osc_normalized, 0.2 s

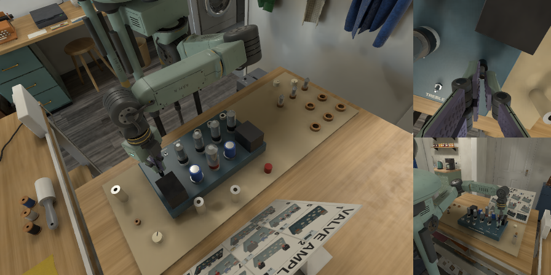R 530 -366 108, 0 0 -100, 22 -97 0, 5. Base. Camera 925 -458 655, -50 38 -77, 71 70 -12

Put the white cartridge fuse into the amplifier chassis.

[-0.002, 0.000, -0.021, 0.000, 0.000, 0.000, 1.00, 0.000, 0.000, 0.000]
